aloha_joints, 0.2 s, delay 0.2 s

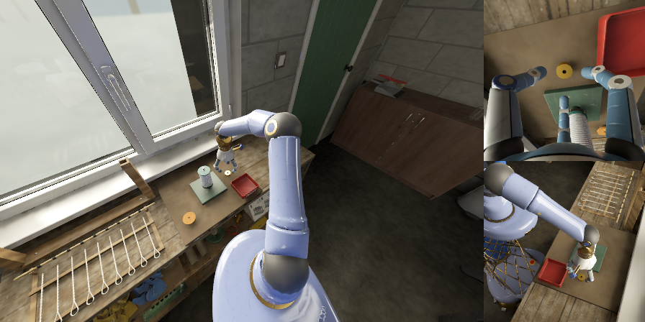R joints 25 48 41 89 -36 56 -132, 581 17 76, 0 0 -100, -93 36 0, 62, tips 0 -40 146, 33 19 147, -34 19 146. Torso joints 519. Base. Camera 16 125 743, 64 -22 -73, -32 -95 0
[0.439, 0.846, 0.716, 1.551, -0.630, 0.982, -2.305, 0.44, 0.000, -0.040, 0.146, 0.033, 0.019, 0.147, -0.034, 0.019, 0.146, 0.519, 0.000, 0.000, 0.000]

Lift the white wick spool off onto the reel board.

[0.417, 0.680, 0.758, 1.516, -0.490, 1.143, -2.147, 0.61, 0.000, -0.052, 0.146, 0.044, 0.026, 0.147, -0.044, 0.025, 0.146, 0.519, 0.000, 0.000, 0.000]
